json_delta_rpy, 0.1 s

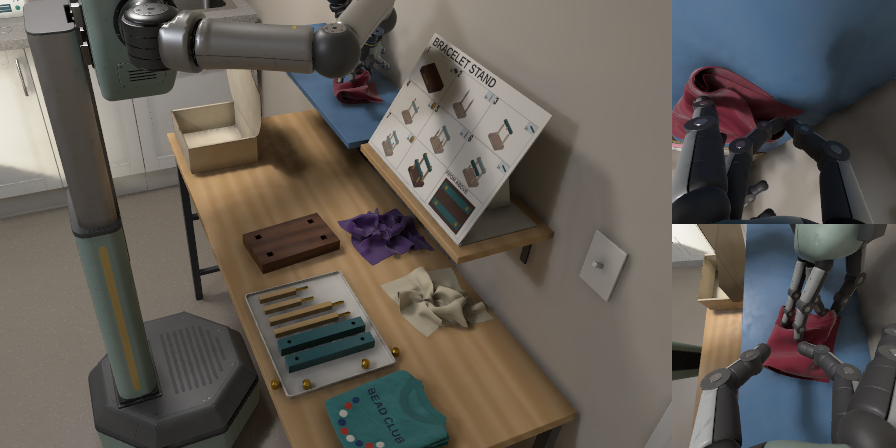R 594 -27 431, 0 64 -77, 100 2 2, 30, tips 0 -25 145, 23 103 129, 0 23 146, -23 101 131. L 681 55 368, 21 -47 -86, 92 38 2, 0, tips 0 10 146, 23 -84 143, 0 -6 149, -23 -78 145. Base. Camera -76 -1438 1113, 33 72 -61, 92 -39 3

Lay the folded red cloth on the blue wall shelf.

{"left": {"position": {"x": 0.4, "y": -0.1, "z": -0.4}, "rotation": {"roll": 0.6, "pitch": 0.4, "yaw": 2.2}}}
